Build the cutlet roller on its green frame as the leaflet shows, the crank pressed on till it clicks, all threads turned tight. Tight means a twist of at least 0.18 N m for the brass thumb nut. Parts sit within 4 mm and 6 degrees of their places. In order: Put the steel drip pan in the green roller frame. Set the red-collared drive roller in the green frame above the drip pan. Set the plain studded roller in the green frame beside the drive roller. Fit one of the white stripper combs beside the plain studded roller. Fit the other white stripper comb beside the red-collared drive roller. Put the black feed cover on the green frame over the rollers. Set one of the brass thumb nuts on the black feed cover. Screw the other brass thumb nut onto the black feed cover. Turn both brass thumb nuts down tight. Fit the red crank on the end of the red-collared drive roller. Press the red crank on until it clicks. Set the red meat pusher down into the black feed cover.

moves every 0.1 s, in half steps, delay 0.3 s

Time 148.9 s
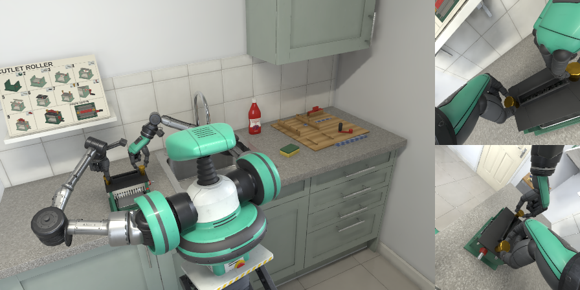C528 R407678553501600501408501462008t511531623i516565625m507544569r490540562l479539556e504664569 L373679537500600499535499406009t518469624i515435625m507456570r490459562l479460556e366659436

R498500501501534502500 L501498504502536499500m500500497r500499497l500499498
R498500501500524500500t516544475i508458475m500500497r500501498l500501498 L502498503500526500500
R498500501500518500500 L503500505500520500500t498457476m500500497r500499498l500499498
R498500501500516500500 L503498505500518500500e499494503
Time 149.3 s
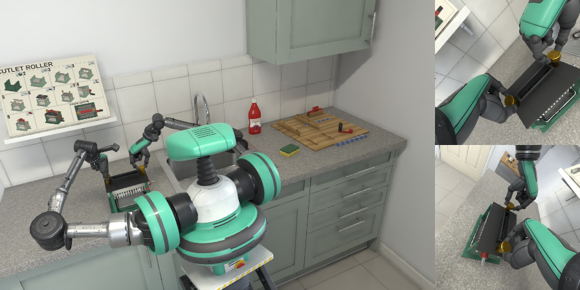C528 R407678553500600501401500490008t508531623i517564624m507544566r490540559l479540554e508662570 L373679537500600499508499400008t521469624i515435625m507456567r490459559l479460554e365661435

R498502501500516500500t517545474m500501498r499501499l500501499 L505498504499518498500
R498502501500516500500 L505498504499518498500t496457476i511548471m500499499r499499499l500499499
R501500502500494500500 L501500502500494500500
Rt517545474i508458476r500501499l500501499
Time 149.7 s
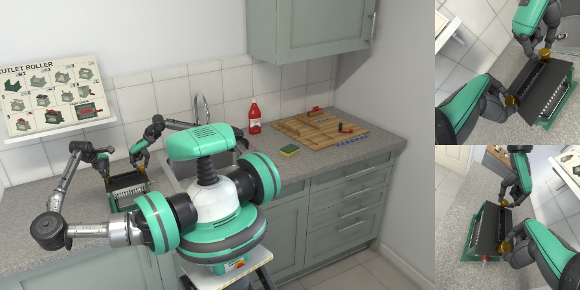C528 R407678553500600501400500502008t508531623i516564624m507544564r491541558l479540552e508661571 L372679537499600499494499400008t522469624i515435625m507456564r490458557l478459552e365661435

Lt495457476i510548470r500499499
hold
hold
R497502499500516500500t516544474i509457475r500501500 L499498503t496476491i505528489
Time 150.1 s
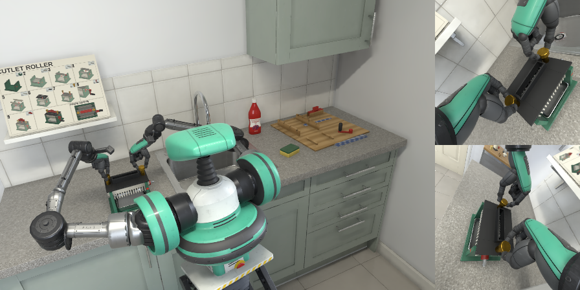C528 R407678553500600501400500501008t511532623i516565624m507545562r490542556l478542551e508662571 L372679537499600499496499400008t521469624i515435625m507455563r490458556l478458551e365661435

R497504499500532500500 Lt501500500i500501500
R499504498500538500500 Lt500501500i500499500
R499504498500540500500 Lt499501500i499498500
R497504499500540500500 Li500498500
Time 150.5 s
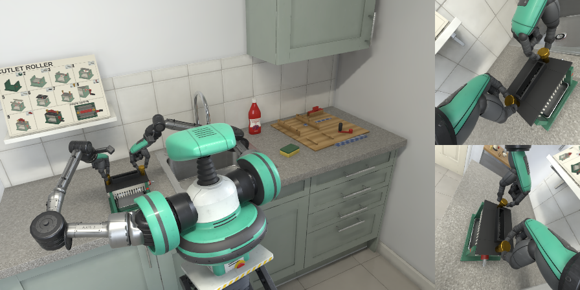C528 R407678553500600501400500508009t512531623i516565624m507545562r490542556l478542551e508661571 L372679537499600499496499400009t522470624i515435625m507455563r490457556l478458551e365661435

R497504499500540500500 Lt499501499i500497500
R498504501502540499500t517545473i509458476e490478492 Lt497508500i500493500m500501504r500500503l500501503
R498504501502542499500 Lt494509500i500495500m500502507r500501504
R498500501500496500500 Lt494506500i500498500m499502507r500504505l501502506
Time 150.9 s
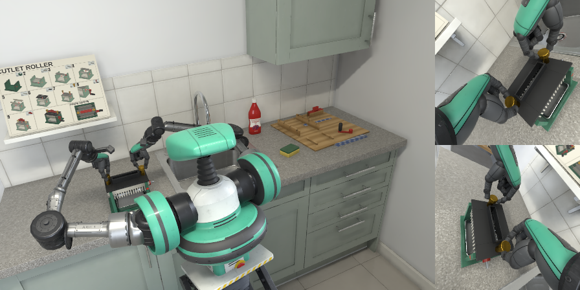C528 R407678553500600500406500535008t511531623i516565624m507545562r490543556l478542551e507658570 L373679538499600499496499400014t522472624i515432625m507455563r490457556l478458551e365661435

Lt496501500m499500506r500502506l500501503
Lm499499505r500500504l500500503
R496500498500502500500 Lr500499503l500500502
Lt500499500r500500502
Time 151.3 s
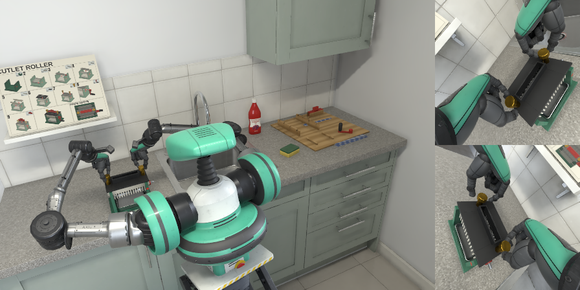C528 R408678553500600501410500543009t512531624i516565624m507545562r490543556l478542551e507657569 L372679537500600499495499400023t516480624i515427625m506458570r490460561l478460555e365661435

Rt515539479i508463482
Rt507518494i502483495 Lr500500502l501500501
Rt500499500i500501500 Lr500500501
R499498498 L499498498
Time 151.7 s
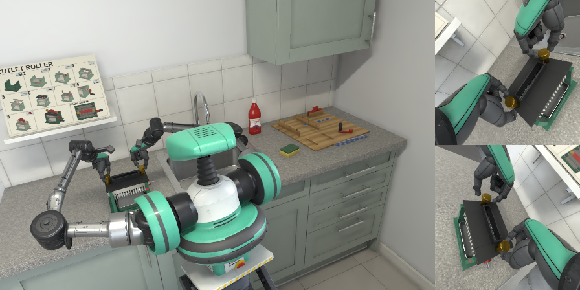C528 R407678553500600500409500542009t513531624i515565624m507545562r490543556l478542551e506657569 L373679538500600499495499400022t515479624i515427625m506457574r490460565l478460558e365661435

Rt501499500i500502500 Ll500501501
Rt502499500i500502500 L500498500
Rt502497500i500505500m500500501
Rt503488500i500511501m500499505r500498504l500499501
R499498498t503482500i500516501m500498507r500499504l501498505 L500498500
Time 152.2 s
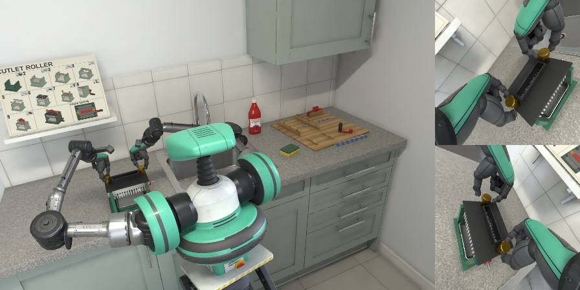C528 R407678553500600500409500543013t511528624i515567625m507545562r490543556l478542551e506657569 L372679537500600499496499400022t515479624i515427625m506457574r490459566l479461559e365661435

R498480494501498502500t502487500i500512500m500498508r500498507l500498504 L501474497500498500500
R498454487503492501500t501494500i500505500m499500506l501498506 L500444490500494500500
R497444471507482503500i500499500m499501505r500499505 L498442458500488500500
R495452457509472506500r500500502l501499504 L497462419500482500500
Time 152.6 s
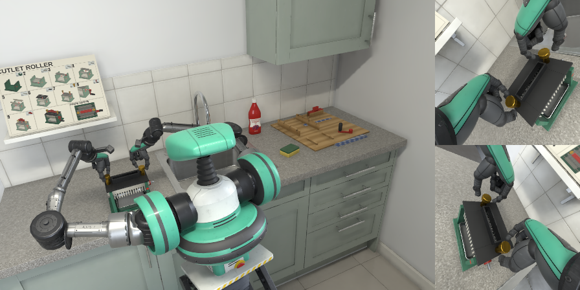C528 R407678552500600500410500543033t515514624i515581626m507543568r490541560l478540554e506656569 L372679538500600499496499400022t515479624i515427625m506457574r490459566l478461560e365660436

R492458447512464506500i500499500r500500502 L494484392502476499500
R493458444512462506500l500500501 L492494384502476499500
R491458445512464506500 L492500384500476500500
R494458449512464506500 L495502387499476498500
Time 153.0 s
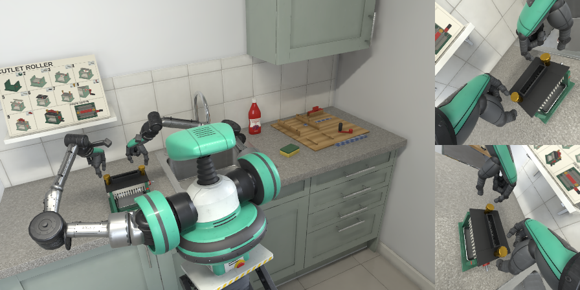C528 R406668546497600505404495528036t515511624i515582626m506544574r490540565l479539559e504652567 L372669526500600499506499400022t515479624i515427625m506457574r490460566l478461560e367660425

R494458449512464506500 L493500402499480498500
R494458449512464506500 L495500423499484498500
R491458448512464506500 L498500455
R492458450512464506500e483484485
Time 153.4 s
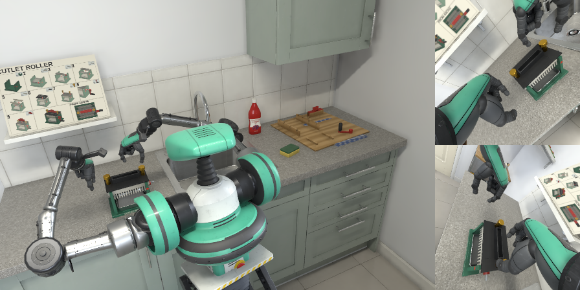C528 R404659535490599513401490501036t515511624i515582626m506544574r490540566l479539559e500650565 L370669503500600501524501403022t515479624i515427625m506457574r490460566l478461560e375666405

R492460450512464506500e483482485 L499500498
R493460451510464508500e480486482
R495464457509470506500e481488484
R496472466508476504500e486492487
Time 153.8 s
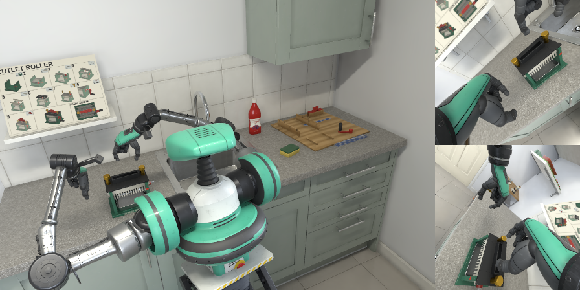C528 R402650524481597518404487474036t515511624i515582626m506544574r490540566l479539559e496646562 L370669495500600500529500404022t515479624i515427625m506457574r490460566l478461560e378667401

R496484481505486504500
hold
hold
hold
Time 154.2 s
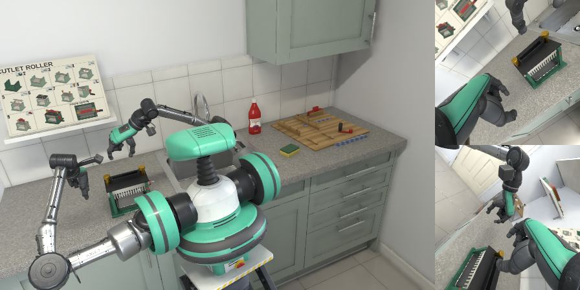C528 R401643516474595520412486454036t515511624i515582626m506544574r490540566l479539559e493644559 L369669494501600500528500404022t515479624i515427625m506457574r490460566l478461560e378667401

hold
hold
R502500499
hold
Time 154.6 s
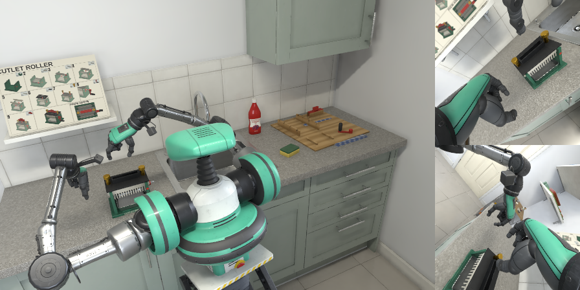C528 R400643516473594520413485453036t515511624i515582626m506544574r490540566l479539559e493644559 L369669495501600500528500404022t515479624i515427625m506457574r490460566l478461560e378667401

R503498501
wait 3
B500499499
B500493494
B500483487
B500473479
